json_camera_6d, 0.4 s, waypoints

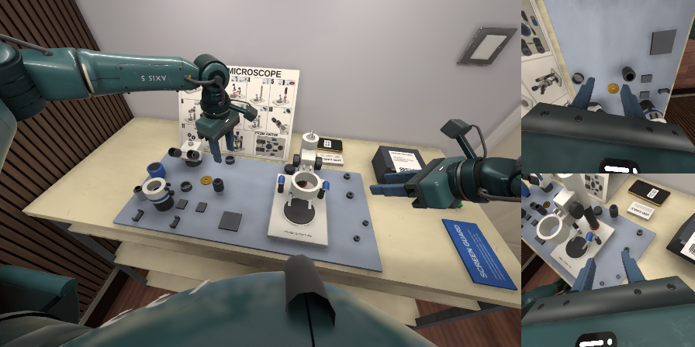R 269 22 432, -42 9 90, 80 -43 41, 47. L -102 -59 556, 0 69 72, -50 62 -60, 48. Base. Head 10 46. Camera 1342, 0 -70 -72
{"right": {"position": [0.269, 0.022, 0.432], "rotation": [-0.422, -0.900, -0.108, 0.805, -0.426, 0.413], "gripper": 0.047}, "left": {"position": [-0.102, -0.059, 0.556], "rotation": [0.868, 0.358, -0.345, -0.497, 0.624, -0.603], "gripper": 0.048}, "base": [0.000, 0.000, 0.000], "head": [0.173, 0.802]}

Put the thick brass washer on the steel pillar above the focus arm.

{"right": {"position": [0.268, 0.023, 0.432], "rotation": [-0.422, -0.900, -0.108, 0.805, -0.427, 0.412], "gripper": 0.047}, "left": {"position": [-0.159, -0.037, 0.586], "rotation": [0.800, 0.431, -0.418, -0.600, 0.575, -0.557], "gripper": 0.048}, "base": [0.000, 0.000, 0.000], "head": [0.171, 0.801]}
